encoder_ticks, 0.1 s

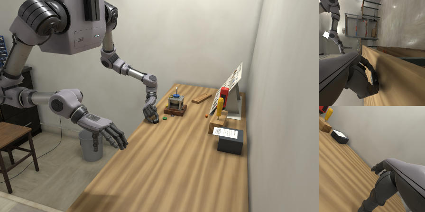R joints -40 8 138 0 -40 0, 323 -291 177, 35 -8 -93, 93 13 34, 96, tips 15 -12 123, 26 105 124, 5 106 125, -16 106 122, -40 102 103. L joints -24 31 100 95 -61 -148, 307 251 16, 66 -34 -67, 37 92 -11, 17, tips 14 -24 124, 23 -70 125, 5 -43 69, -11 -41 61, -27 -38 55. Torso joints 588. Base. Camera 698 -911 658, -27 87 -41, 95 31 3
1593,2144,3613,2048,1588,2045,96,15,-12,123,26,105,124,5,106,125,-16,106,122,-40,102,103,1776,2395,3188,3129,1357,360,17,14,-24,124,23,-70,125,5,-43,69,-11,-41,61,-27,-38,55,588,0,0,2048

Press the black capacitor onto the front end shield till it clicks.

1593,2143,3613,2048,1588,2045,96,15,-12,123,26,105,124,5,106,125,-16,106,122,-40,102,103,1768,2405,3207,3130,1365,373,3,16,-34,122,22,-60,123,5,-43,66,-11,-42,58,-27,-39,53,588,0,0,2048
